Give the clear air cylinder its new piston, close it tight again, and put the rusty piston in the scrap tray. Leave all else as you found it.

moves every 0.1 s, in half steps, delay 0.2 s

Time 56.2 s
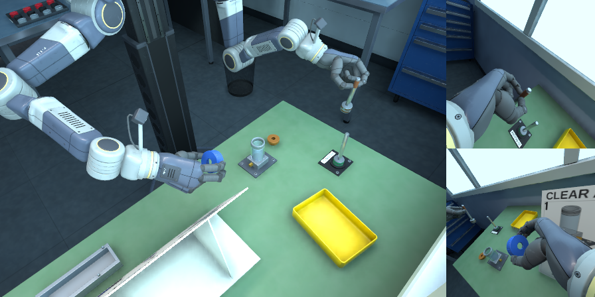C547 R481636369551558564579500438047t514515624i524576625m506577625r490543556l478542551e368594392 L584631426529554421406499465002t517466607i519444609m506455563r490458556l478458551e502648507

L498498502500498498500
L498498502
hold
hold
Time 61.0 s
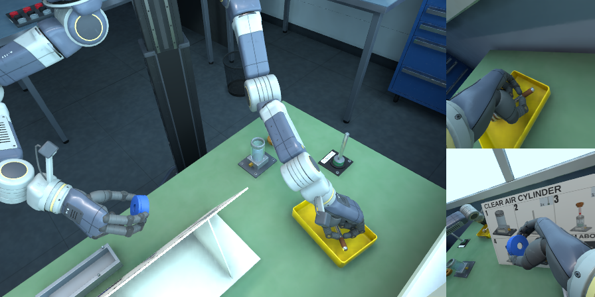C547 R441636339570558543553500415047t515515624i524576625m506577625r490543556l478542551e344594399 L559681339500599483400500501002t520466607i519444608m506455563r490457555l478458551e516629427

hold
hold
L500498504t500486492i503513492
Lt500495498i501505498
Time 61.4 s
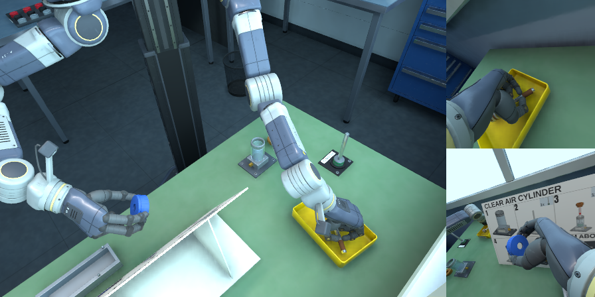C547 R441636339570558543553500415047t515515624i524576625m506577625r490543556l478542551e343594399 L559682339500599487400500501002t520466607i519444609m506455563r490457555l478458551e517628425

Lt500501500i500499500
Lt500502500i500498500
Lt500504500i499496500
Lt500507501i499491500m500501503r500501502l500501501
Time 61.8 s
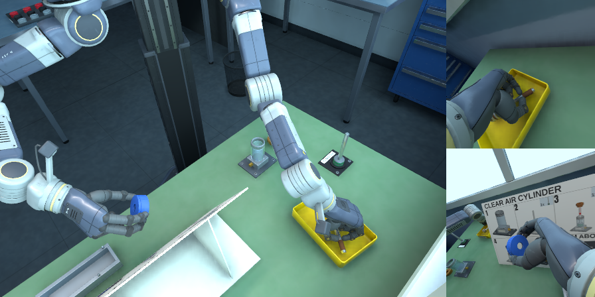C547 R441636339570558543553500415047t515515624i524576625m506577625r490543556l478542551e344594399 L559682340500599486400500501003t520467607i519444609m506455563r490457555l478458551e517628425

Lt499504499i499492499m500502507r500502506l501503503
Lt498502499m500502507r500501504l500501504
Lm500500506r500502504l500501503
Lt499500500m500500504r500501505l501501505
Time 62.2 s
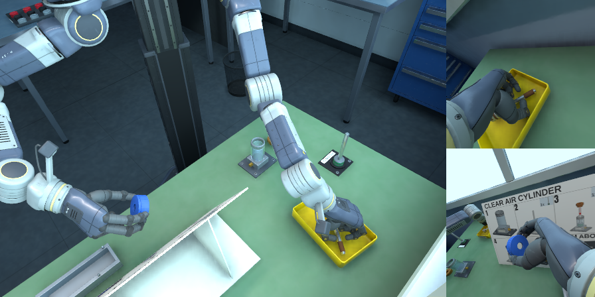C547 R441636339570558543553500415047t515515624i524576625m506577625r490543556l478542551e344594399 L559682340500599486400500501011t519472607i517435608m506457569r490459560l478460554e517628425

Lm500500503
Lm500500502r500499503l501500504
L500498502r500500502
Lr500500501l500500501
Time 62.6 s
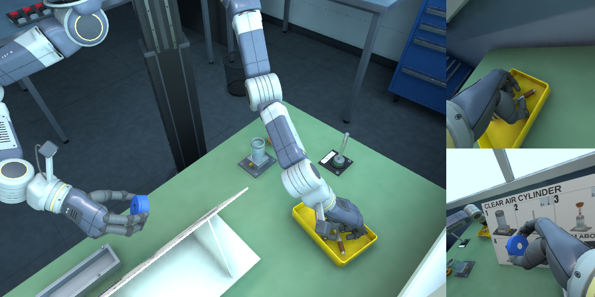C547 R441636339570558543553500415047t515515624i524576625m506577625r490543556l478542551e344594399 L559682340500599486400500501012t518472607i517434608m506457574r490460565l479461559e517628425

L500496502
L500484504
L500470504
L502446504
L502420502
